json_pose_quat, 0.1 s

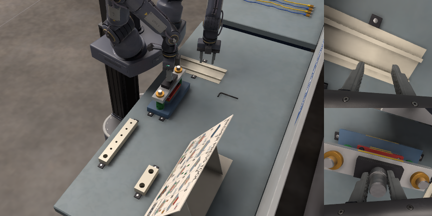R 309 -156 151, 0 0 -100, -49 87 0, 31. L 339 122 72, -1 0 -100, 89 46 -1, 48. Base. Camera 975 -1068 1165, -42 53 -74, 79 61 0
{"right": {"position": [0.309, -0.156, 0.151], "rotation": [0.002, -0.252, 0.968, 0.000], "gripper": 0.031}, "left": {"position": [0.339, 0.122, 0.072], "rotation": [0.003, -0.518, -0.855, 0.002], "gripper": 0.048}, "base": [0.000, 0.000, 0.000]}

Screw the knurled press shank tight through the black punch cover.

{"right": {"position": [0.308, -0.157, 0.151], "rotation": [0.001, -0.010, 1.000, 0.000], "gripper": 0.000}, "left": {"position": [0.339, 0.121, 0.072]}}
